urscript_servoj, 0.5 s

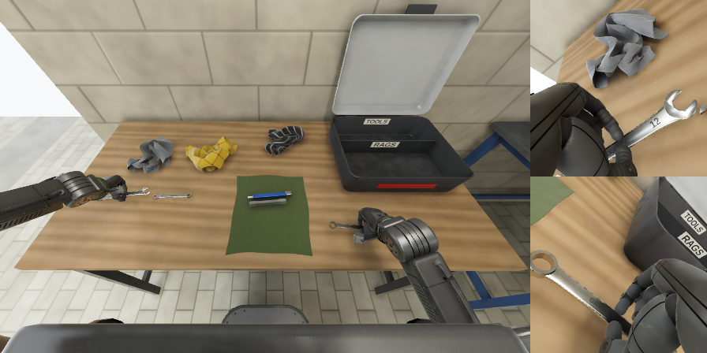R joints -23 31 4 138 14 -78 29, 363 -283 58, 0 -1 -100, 99 -15 0, 3, tips 15 27 90, 15 49 92, 5 37 56, -8 35 50, -18 34 45. L joints 79 79 -113 94 43 -32 66, 490 481 43, 0 0 -100, -95 -31 0, 1, tips 14 -28 91, 16 -46 91, 5 -38 53, -8 -36 47, -18 -35 43. Torso joints 767. Base. Head 0 52. Camera 127 1 611, 62 0 -79, 0 -100 0
servoj([-0.3930, 0.5449, 0.0645, 2.4087, 0.2437, -1.3627, 0.5043]) # right
rq_move(246) # right
set_thumb([0.015, 0.027, 0.090]) # right
set_index([0.015, 0.049, 0.092]) # right
set_middle([0.005, 0.037, 0.056]) # right
set_ring([-0.008, 0.035, 0.050]) # right
set_little([-0.018, 0.034, 0.045]) # right
servoj([1.3854, 1.3777, -1.9696, 1.6455, 0.7573, -0.5621, 1.1526]) # left
rq_move(251) # left
set_thumb([0.014, -0.028, 0.091]) # left
set_index([0.016, -0.046, 0.091]) # left
set_middle([0.005, -0.038, 0.053]) # left
set_ring([-0.008, -0.036, 0.047]) # left
set_little([-0.018, -0.035, 0.043]) # left
set_torso([0.767])
set_base([0.000, 0.000, 0.0000])
set_head([0.0003, 0.9068])

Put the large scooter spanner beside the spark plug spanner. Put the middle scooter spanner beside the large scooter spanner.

servoj([0.1196, 0.8572, -0.6301, 2.3444, 0.2016, -1.4428, 1.0371]) # right
rq_move(255) # right
set_thumb([0.015, 0.031, 0.089]) # right
set_index([0.016, 0.045, 0.089]) # right
servoj([1.3619, 1.3855, -1.9544, 1.8199, 0.6155, -0.6533, 1.2877]) # left
rq_move(255) # left
set_thumb([0.016, -0.036, 0.086]) # left
set_index([0.016, -0.041, 0.089]) # left
set_ring([-0.009, -0.036, 0.048]) # left
set_base([0.000, 0.000, 0.0002])
